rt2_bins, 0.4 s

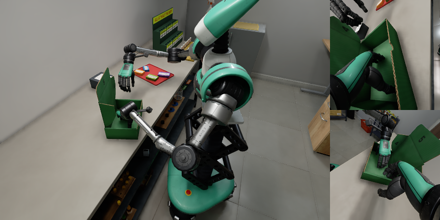R 477 -110 983, -9 9 -99, 21 97 7, 49, tips 15 15 124, 21 79 125, 4 79 125, -12 79 122, -27 82 110. L 471 87 865, 12 3 -99, -32 95 -1, 96, tips 16 10 123, 21 -106 124, 4 -108 125, -13 -107 122, -28 -104 102. Base. Camera 261 836 1594, 1 -77 -63, -100 -3 3

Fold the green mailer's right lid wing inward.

0 137 95 136 137 176 55 123 128 128 128 128 128 128 128 128 128 128 128 128 128 128 128 128 128 128 128 128 128 26 128 128 128 128 128 128 128 129 128 128 128 128 128 128 128 128 128 128
